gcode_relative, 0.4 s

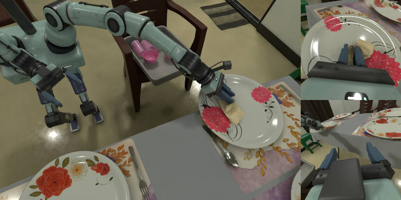R 315 130 826, 80 57 -18, 58 -82 0, 94. L 530 698 773, 62 60 -50, 69 -72 0, 20. Camera 715 265 1333, -45 21 -87, 38 92 2

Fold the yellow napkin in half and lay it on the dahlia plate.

T2 G91 G1 X1.3 Y1.5 Z-1.0
